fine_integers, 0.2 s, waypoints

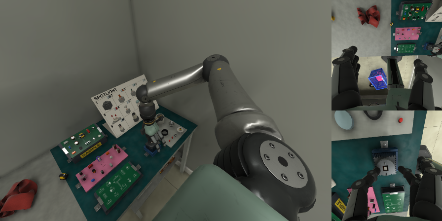R 473 -296 89, -3 1 -100, -99 -10 3, 43, tips 0 -25 151, 23 76 146, 0 35 153, -23 75 146. L 563 176 503, 0 0 -100, 0 -100 0, 126, tips 0 76 145, 23 -74 147, 0 -74 147, -23 -74 147. Base. Head -44 41. Camera 114 -59 678, 54 -53 -65, -69 -72 0
47295,-29575,8871,23147,-20950,-454,4256,0,-2489,15058,2303,7587,14558,0,3537,15258,-2303,7534,14583,56277,17618,50343,-31402,9,22,12610,0,7573,14486,2303,-7408,14653,0,-7408,14653,-2303,-7408,14653,0,0,0,-7681,7105

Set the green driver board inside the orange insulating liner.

47324,-29609,8364,23126,-20930,-520,11981,0,-7289,14658,2303,7399,14607,0,6578,14869,-2303,7384,14599,56442,17611,50240,-31411,9,22,12610,0,7573,14486,2303,-7408,14653,0,-7408,14653,-2303,-7408,14653,-37,7,2,-7564,7113
